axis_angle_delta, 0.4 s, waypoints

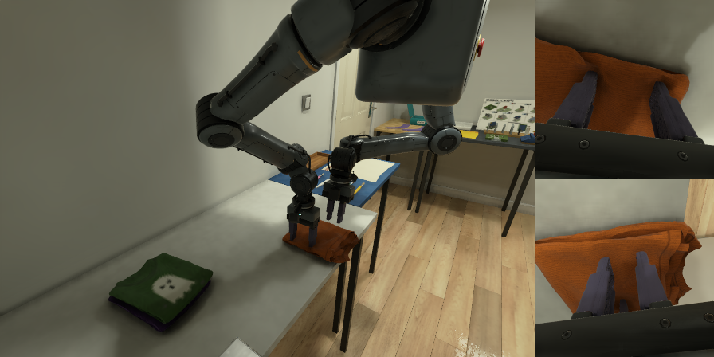R 187 -92 904, 0 14 -99, -100 -1 0, 27. L 243 30 863, 0 0 -100, 100 2 0, 60. Base. Camera -101 665 1393, 56 -73 -40, -80 -60 -3

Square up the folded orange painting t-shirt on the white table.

right position: -4.1 1.7 -1.1; rotation: 1.00 -0.05 0.03 1.3; gripper: 1.9
left position: -0.1 0.1 -0.2; rotation: 0.03 -0.94 -0.34 0.1
base: 0.0 0.0 0.0
